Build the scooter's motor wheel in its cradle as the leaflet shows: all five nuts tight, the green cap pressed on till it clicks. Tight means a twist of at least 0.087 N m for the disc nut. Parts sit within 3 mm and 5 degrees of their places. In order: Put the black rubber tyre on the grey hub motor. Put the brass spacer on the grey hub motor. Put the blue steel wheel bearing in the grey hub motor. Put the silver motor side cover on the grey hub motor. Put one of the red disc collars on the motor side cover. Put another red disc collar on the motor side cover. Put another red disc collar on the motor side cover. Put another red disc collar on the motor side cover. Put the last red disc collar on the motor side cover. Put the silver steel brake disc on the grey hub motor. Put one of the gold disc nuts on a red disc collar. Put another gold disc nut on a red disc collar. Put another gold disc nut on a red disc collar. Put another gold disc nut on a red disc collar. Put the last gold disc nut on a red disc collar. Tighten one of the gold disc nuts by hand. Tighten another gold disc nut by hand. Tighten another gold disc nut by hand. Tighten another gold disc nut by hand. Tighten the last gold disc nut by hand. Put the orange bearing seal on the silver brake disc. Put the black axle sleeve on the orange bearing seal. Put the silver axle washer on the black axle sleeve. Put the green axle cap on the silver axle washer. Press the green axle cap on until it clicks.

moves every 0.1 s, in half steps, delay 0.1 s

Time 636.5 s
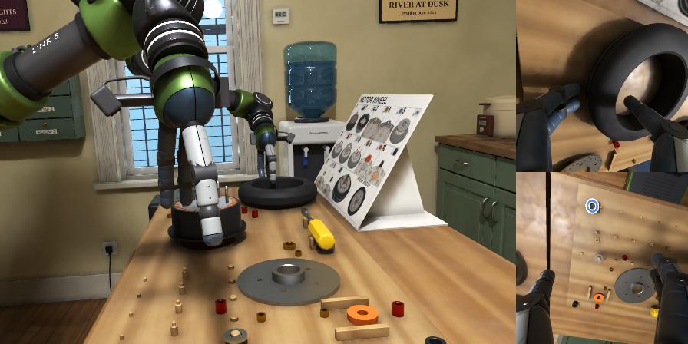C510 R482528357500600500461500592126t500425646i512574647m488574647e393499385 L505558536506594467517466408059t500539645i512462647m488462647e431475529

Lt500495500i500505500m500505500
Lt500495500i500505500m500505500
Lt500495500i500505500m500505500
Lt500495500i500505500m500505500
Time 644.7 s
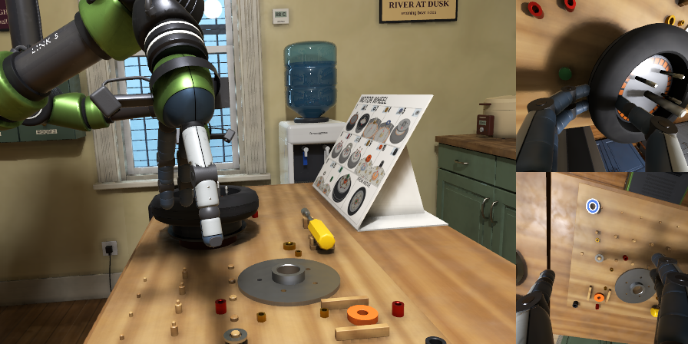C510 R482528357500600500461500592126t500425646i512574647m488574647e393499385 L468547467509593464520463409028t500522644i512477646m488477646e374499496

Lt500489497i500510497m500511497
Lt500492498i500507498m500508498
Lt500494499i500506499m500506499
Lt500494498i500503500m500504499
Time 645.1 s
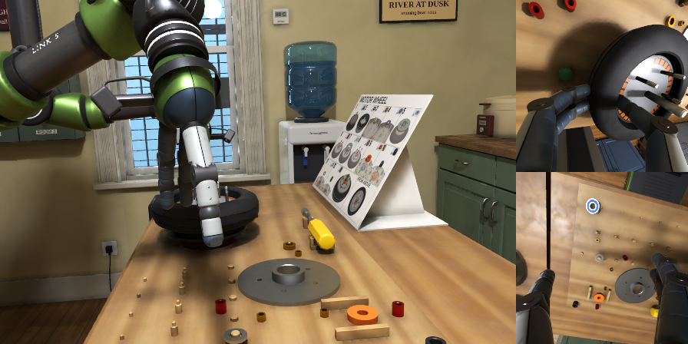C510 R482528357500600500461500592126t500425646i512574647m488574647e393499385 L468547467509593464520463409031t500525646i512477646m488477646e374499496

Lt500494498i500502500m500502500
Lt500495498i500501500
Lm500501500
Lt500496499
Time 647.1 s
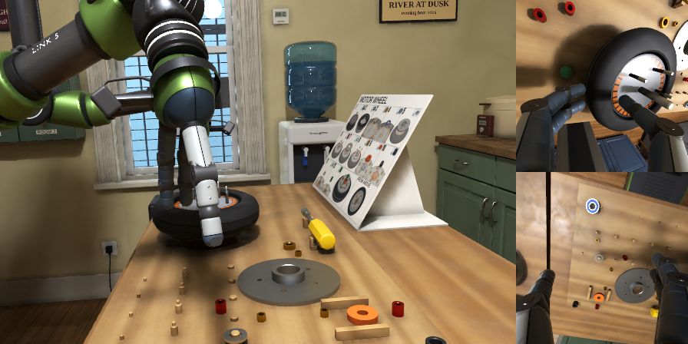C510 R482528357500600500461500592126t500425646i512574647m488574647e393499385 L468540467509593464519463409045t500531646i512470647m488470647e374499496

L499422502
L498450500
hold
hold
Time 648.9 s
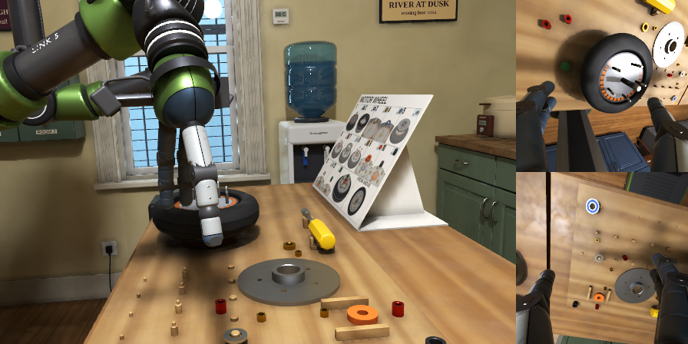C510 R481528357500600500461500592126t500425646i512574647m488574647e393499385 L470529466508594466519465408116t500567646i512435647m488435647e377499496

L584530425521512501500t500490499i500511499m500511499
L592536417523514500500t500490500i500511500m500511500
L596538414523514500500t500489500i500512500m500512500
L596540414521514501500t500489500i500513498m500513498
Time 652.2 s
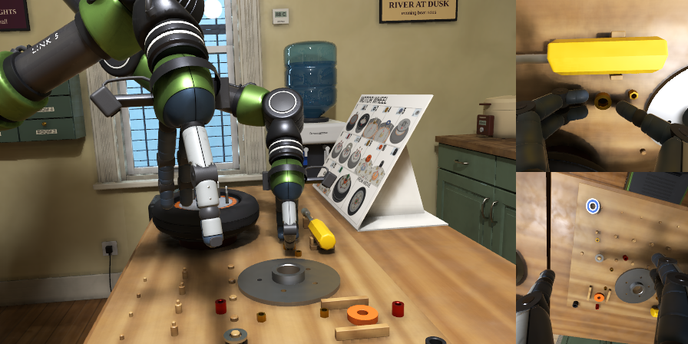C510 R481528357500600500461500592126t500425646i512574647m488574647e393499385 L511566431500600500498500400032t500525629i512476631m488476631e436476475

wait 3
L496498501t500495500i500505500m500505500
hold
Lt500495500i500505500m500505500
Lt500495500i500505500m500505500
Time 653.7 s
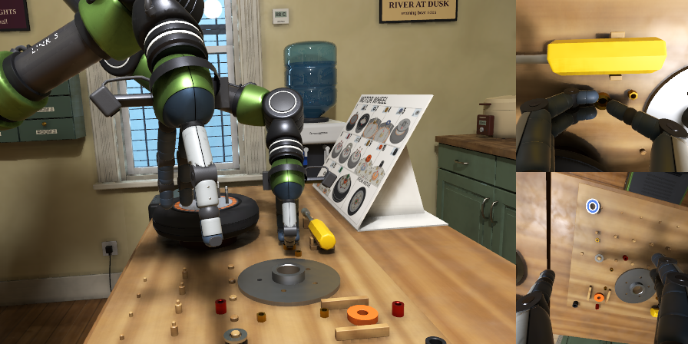C510 R481528357500600500461500592126t500425646i512574647m488574647e393499385 L511565430500600500498500400010t500514629i512487631m488487631e436476475

Lt500497499i500503499
hold
hold
L497488503
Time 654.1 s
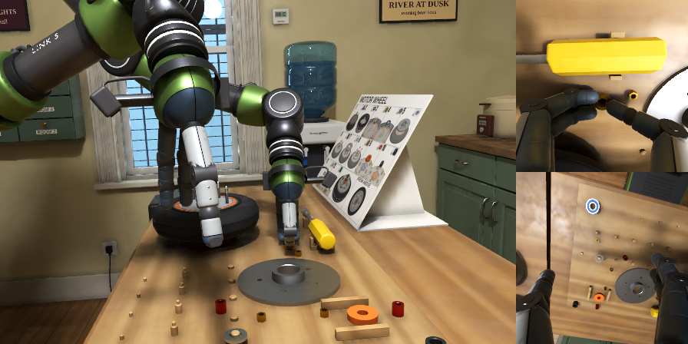C510 R482528357500600500461500592126t500425646i512574647m488574647e393499385 L511566430500600500498500400009t500514629i512487631m488487631e436476475

L495474503500498500500
L485452508500490500500
L472434513500478500500
L450422521500466500500
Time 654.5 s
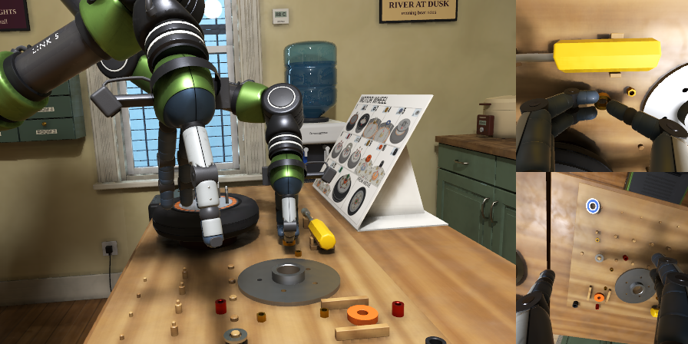C510 R482528357500600500461500592126t500425646i512574647m488574647e393499385 L510561431500600500500500400009t500514629i512488631m488487631e430481477

L431416528500458500500
L418416535500454500500
L412416537500452500500
L409420540500452500500
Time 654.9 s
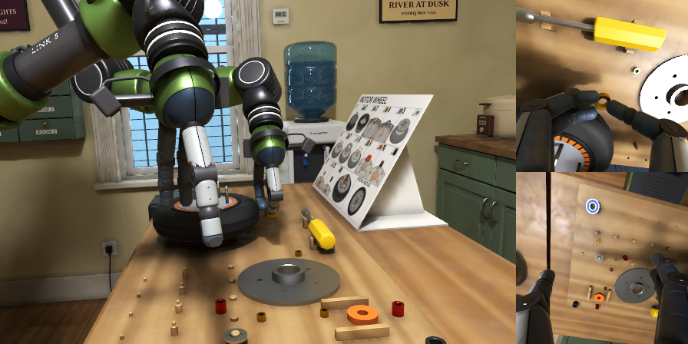C510 R481528357500600500461500592126t500425646i512574647m488574647e393499385 L500548435500600500523500403009t500514629i512488630m488487631e412492483

L408424538500452500500
L405430541500452500500
L405434539500454502500
L412448537500458502500
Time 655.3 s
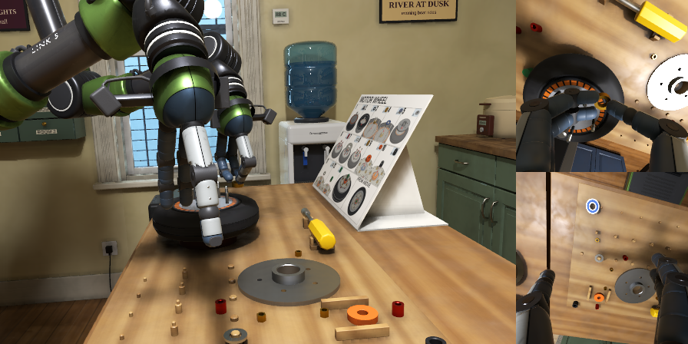C510 R482528357500600500461500592126t500425646i512574647m488574647e393499385 L485536441501600500548500412009t500514629i512488630m488487631e395497489

L427462531500466502500
L448486522500476500500
L469502514500484500500
L483510506
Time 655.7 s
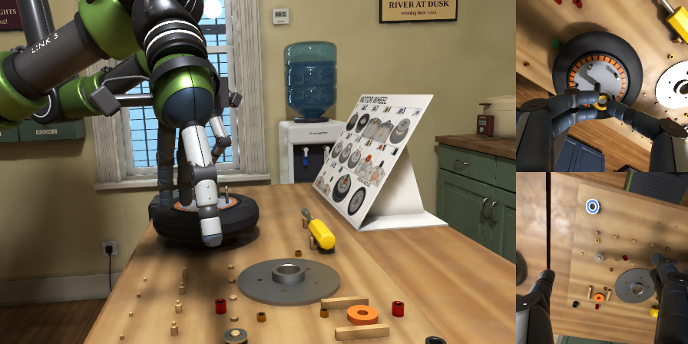C510 R481528357500600500461500592126t500425646i512574647m488574647e393499385 L474530446501600500563500423009t500514629i512488631m488487631e386499492

hold
L496502501
hold
hold
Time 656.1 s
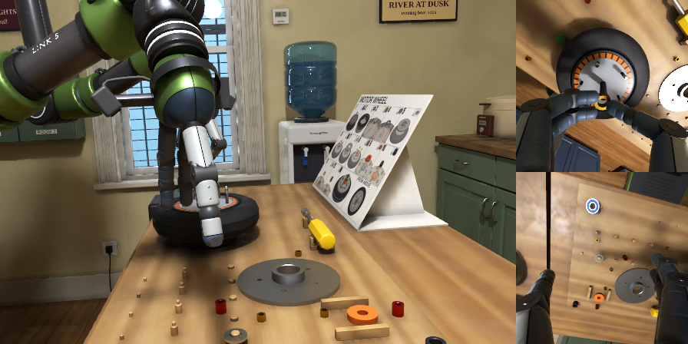C510 R482528357500600500461500592126t500425646i512574647m488574647e393499385 L473532447500600500565500424009t500514629i512488631m488487631e384499493

L498502500500498500500t500496498i500501500
L500506498500496500500
L500510498
L500510498
L498510500
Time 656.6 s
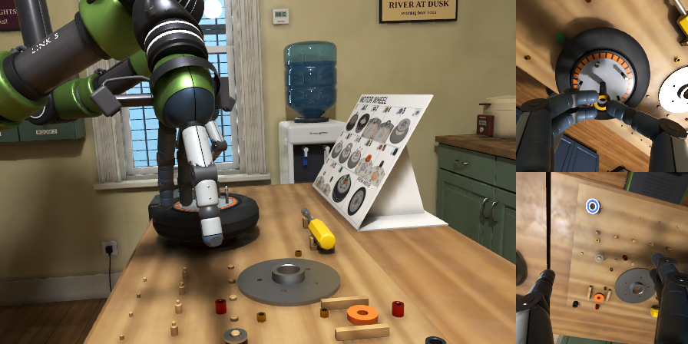C510 R481528357500600500461500592126t500425646i512574647m488574647e393499385 L473533446500600500566500425009t500513629i512488631m488487631e384499493

L498508500
L498506500
hold
hold
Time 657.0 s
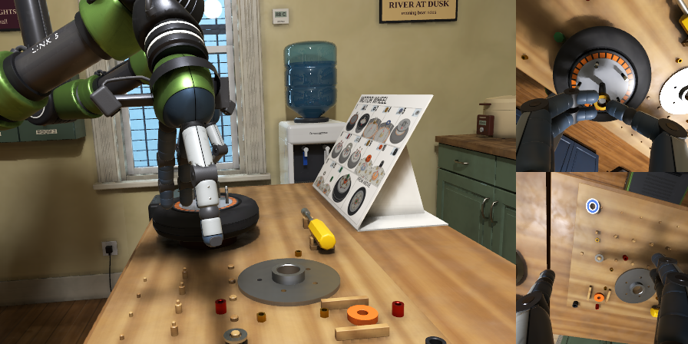C510 R482528357500600500461500592126t500425646i512574647m488574647e393499385 L473534446500600500566500425009t500513629i512488631m488487631e384499493

hold
L496512501
L496522501
L496532501
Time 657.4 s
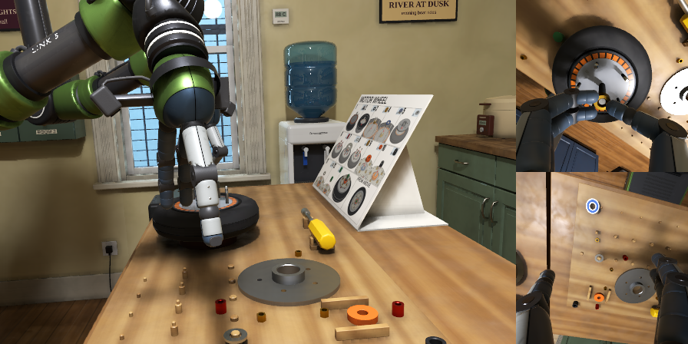C510 R482528357500600500461500592126t500425646i512574647m488574647e393499385 L473536446500600500567500425009t500513629i512488631m488487631e384499493

L498536500
L497536503
L497538503
L497538503
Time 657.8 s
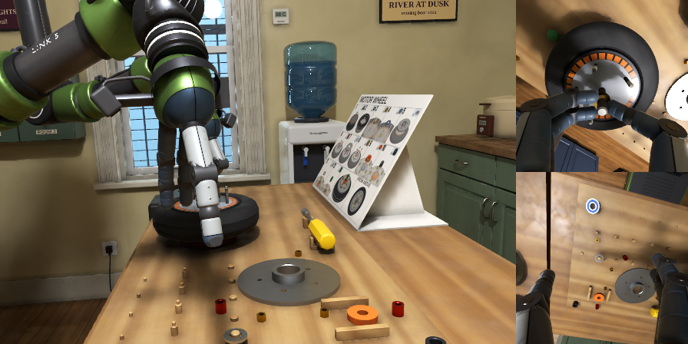C510 R482528357500600500461500592126t500425646i512574647m488574647e393499385 L473542446500600500566500425009t500513629i512487631m488487631e383499494

L497536503
L497530503
L497522503
hold
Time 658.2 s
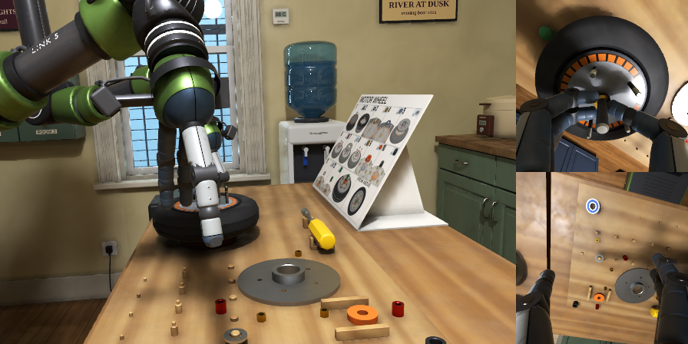C510 R482528357500600500461500592126t500425646i512574647m488574647e393499385 L473547446500600500566500425009t500513629i512487631m488487631e382499494

hold
hold
hold
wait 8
Lt500497498i500502498
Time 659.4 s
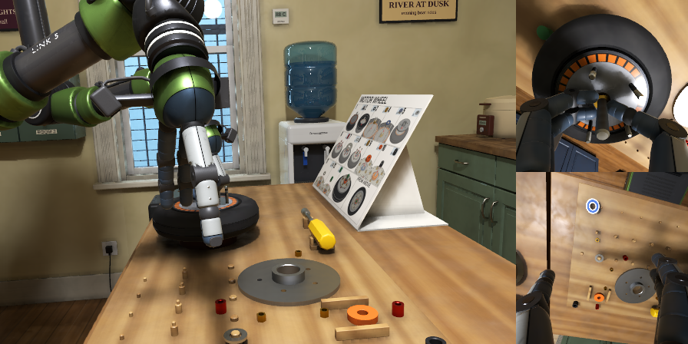C510 R482528357500600500461500592126t500425646i512574647m488574647e393499385 L473547446500600500566500425009t500513629i512487631m488487631e382499494

R484510496t500508500i500492500m500492500 Lt500498499i500501499m500501499
R465528484500502500500t500512500i500488500m500488500 Lt500499500i500500501m500500501
R442552474500504500500t500511500i500489500m500489500 Lt500501500i500498500m500498500
R427568463500506500500t500510499i500490499m500490499 Lt500503500i500497500m500497500
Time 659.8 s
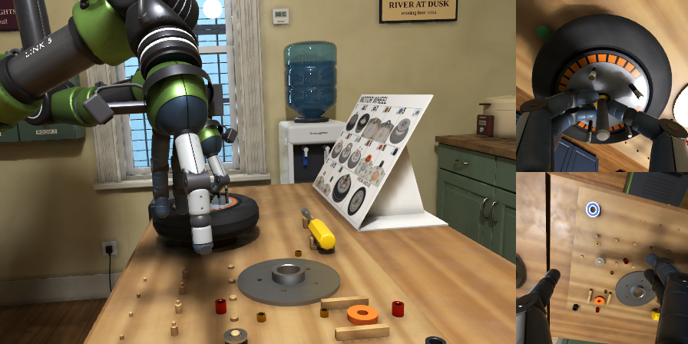C510 R478532355500600500462500593109t500436646i512562647m488562647e389499386 L473547446500600500566500425010t500514629i512487631m488487631e382499494

R418580461500506500500t500511500i500489500m500489500 L496488501t500505500i500495500m500495500
R418586461500506500500t500511500i500489500m500489500 L498466500t500509500i500491500m500492500
R428582467500506498500t500512500i500488500m500488500 L499434502500498500500t500509501i500489500m500492500
R442574474t500511497i500489496m500489496 L500404506500496500500t500505500i500491499
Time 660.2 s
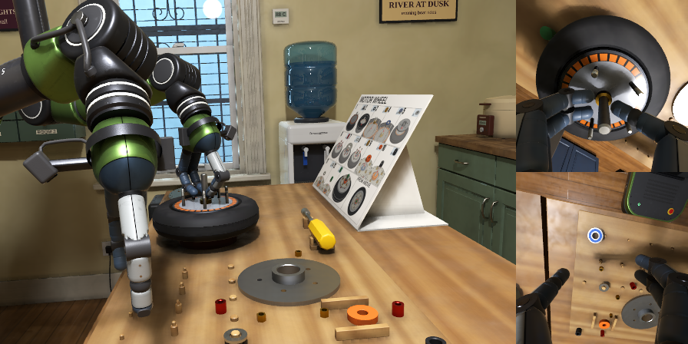C510 R465545349500600501465499594082t500450646i512549647m488549647e377499389 L473543446500600500567500425026t500523629i512479631m488479631e382499494

R460560481498504499500t500511492i500489491m500489491 L496400532500490500500i500497499
R475546490t500513485i500487485m500487485 L491422572500480500500i500501500
R486530495498502500500t500512487i500488488m500488488 L489452610500470502500
R492516500t500503500i500499500m500499500 L486472633500464502500
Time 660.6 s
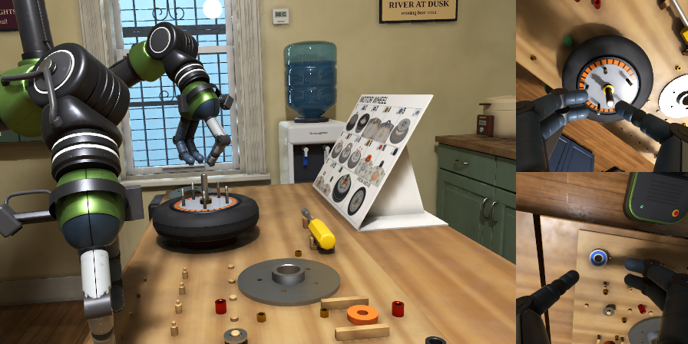C510 R460554346500600500467500594049t500466633i512532633m488532633e372498391 L472530455500600500573500432031t500524629i512476631m488477631e381499495

Rt500509497i500494498m500494498 L484484642500462500500
Rt500500499i500501499m500501499 L483490645502462500500
Rt500508494i500494496m500494496 L482494643502462500500
Rt500515491i500487493m500487493 L484494642502462500500
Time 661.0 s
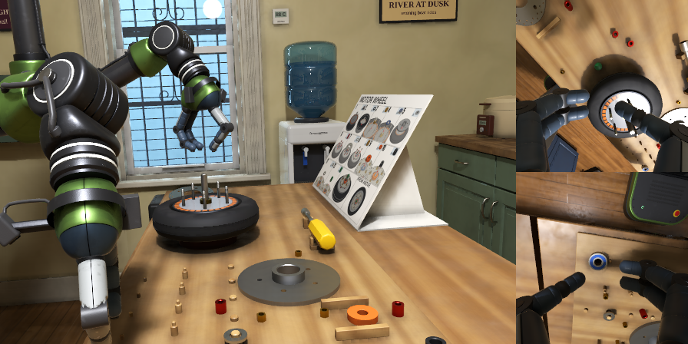C510 R459555346500600500467500594042t500471631i512529632m488529632e372498391 L470528478500600499586500449030t500524629i512477631m488477631e373499496

Rt500499499i500500499m500500499 L486496642502462500500
L484498642502462501500
Rt500491503 L485500644502462501500
L485500644502462501500
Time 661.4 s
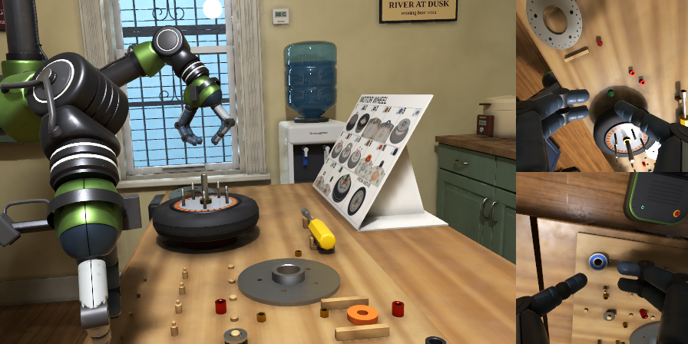C510 R460555346500600500467500594040t500471629i512528631m488528631e372498391 L468527501500600499595500468030t500524629i512477631m488477631e371499495

Ri500501500m500501500 L485500644502462500500
L484500642502462500500
L484502640502464500500
L485502636502466500500
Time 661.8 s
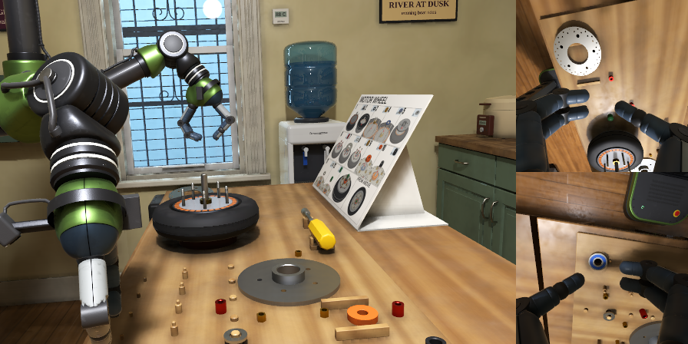C510 R460555346500600500467500594042t500470629i512529631m488529631e372498391 L466527524500600499599500489030t500524629i512477631m488477631e373499494

L487502611502472501500
L493500570
hold
L498500509502498500500
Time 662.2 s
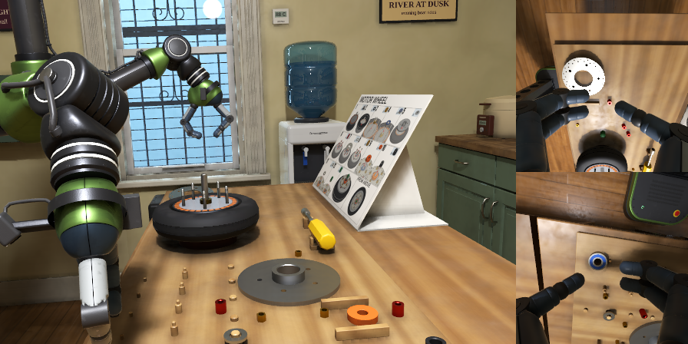C510 R460555346500600500467500594042t500470629i512529631m488529631e372498391 L465528538499600499600501501030t500524629i512477631m488477631e377499496

hold
hold
R500520494502502500500
R502538491
